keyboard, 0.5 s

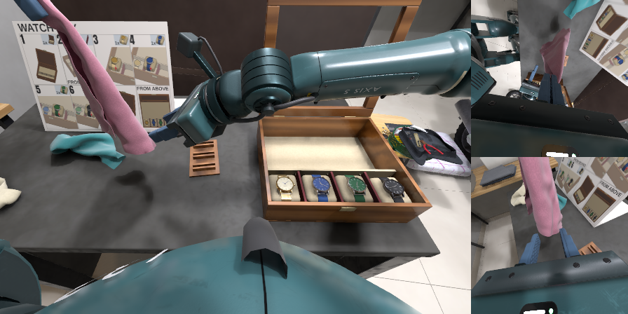R -131 239 283, -81 54 22, 27 0 96, 40. L -249 63 304, 26 97 0, 1 -1 100, 2. Base. Head 6 49. Camera 428, 0 75 66, 100 0 0

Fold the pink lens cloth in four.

L> d1 r23 x1
